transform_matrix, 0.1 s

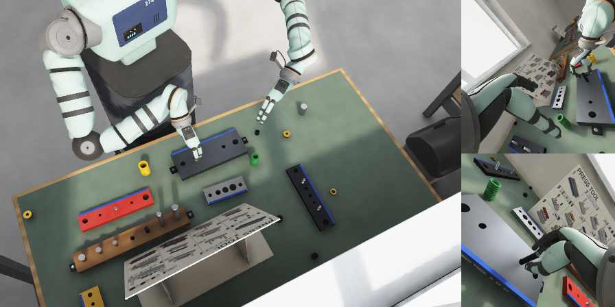R 421 -94 69, 9 -4 -100, 95 -29 10, 25, tips 13 20 105, 20 59 106, 5 58 106. L 515 123 208, -1 -37 -93, -34 88 -35, 81, tips 13 10 103, 18 -89 104, 3 -90 105. Base. Camera 896 -439 1229, -30 33 -89, 68 73 4
right matrix: 0.290 0.953 0.089 0.421 0.957 -0.287 -0.044 -0.094 -0.017 0.098 -0.995 0.069; gripper: 0.025; thumb: 0.013 0.020 0.105; index: 0.020 0.059 0.106; middle: 0.005 0.058 0.106
left matrix: -0.942 -0.335 -0.009 0.515 -0.308 0.876 -0.370 0.123 0.132 -0.346 -0.929 0.208; gripper: 0.081; thumb: 0.013 0.010 0.103; index: 0.018 -0.089 0.104; middle: 0.003 -0.090 0.105
base: 0.000 0.000 0.000

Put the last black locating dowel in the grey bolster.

right matrix: 0.290 0.953 0.089 0.421 0.957 -0.287 -0.044 -0.096 -0.017 0.098 -0.995 0.086; gripper: 0.026; thumb: 0.013 0.021 0.105
left matrix: -0.942 -0.335 -0.009 0.515 -0.308 0.877 -0.370 0.123 0.132 -0.345 -0.929 0.208
